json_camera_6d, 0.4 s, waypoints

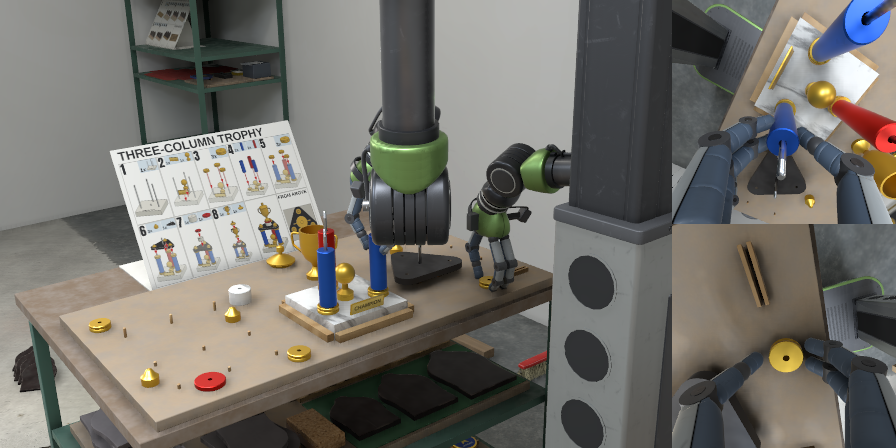R 288 100 1546, 4 95 31, 42 27 -87, 45, tips 0 -32 145, 12 31 146, -12 31 146. L 72 32 1432, 5 96 28, -86 -10 49, 20, tips 0 20 145, 12 -18 147, -12 -16 146. Base. Camera 638, -4 -95 -32
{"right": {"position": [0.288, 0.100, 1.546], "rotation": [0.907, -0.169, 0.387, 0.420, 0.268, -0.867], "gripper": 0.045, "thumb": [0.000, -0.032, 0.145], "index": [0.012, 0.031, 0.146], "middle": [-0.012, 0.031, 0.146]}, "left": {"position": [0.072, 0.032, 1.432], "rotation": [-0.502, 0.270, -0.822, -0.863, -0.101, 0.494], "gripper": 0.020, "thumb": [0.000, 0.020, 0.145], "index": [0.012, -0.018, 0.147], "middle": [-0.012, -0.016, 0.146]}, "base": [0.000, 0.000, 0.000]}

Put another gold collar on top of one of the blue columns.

{"right": {"position": [0.289, 0.100, 1.546], "rotation": [0.907, -0.169, 0.387, 0.420, 0.268, -0.867], "gripper": 0.036, "thumb": [0.000, -0.028, 0.145], "index": [0.012, 0.027, 0.146], "middle": [-0.012, 0.026, 0.147]}, "left": {"position": [0.072, 0.033, 1.432], "rotation": [-0.502, 0.277, -0.820, -0.864, -0.106, 0.493], "gripper": 0.018, "thumb": [0.000, 0.020, 0.145], "index": [0.012, -0.018, 0.147], "middle": [-0.012, -0.016, 0.146]}, "base": [0.000, 0.000, 0.000]}
